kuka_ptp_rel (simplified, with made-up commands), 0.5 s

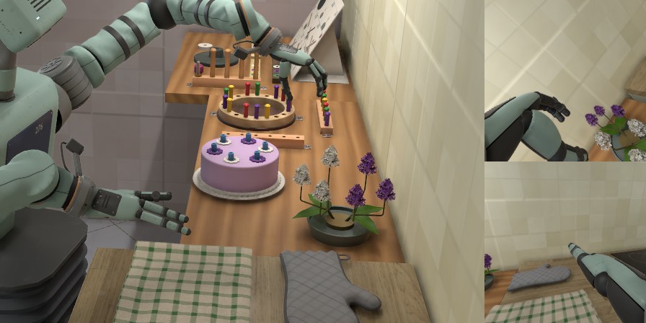R joints 15 100 10 143 -134 51 -79, 442 -210 222, 33 69 -64, 93 -34 12, 23, tips 47 87 62, 22 117 85, 3 129 86. L joints 123 83 -93 100 95 -67 70, 611 280 296, 28 0 -96, -96 0 -28, 52, tips 12 -7 105, 20 -71 105, 6 -71 105. Torso joints 203. Base. Camera 837 -1318 857, -20 89 -41, 97 23 4

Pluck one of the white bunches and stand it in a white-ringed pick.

R: PTP_REL {A1 40.67, A2 -21.65, A3 -41.23, A4 -4.70, A5 -15.60, A6 14.97, A7 -18.35}
R: GRIP(23.6)
L: PTP_REL {A1 -7.78, A2 -5.03, A3 -1.00, A4 -5.90, A5 -8.40, A6 9.08, A7 -0.79}
L: GRIP(52.5)
SET_torso({t1 -3.0})
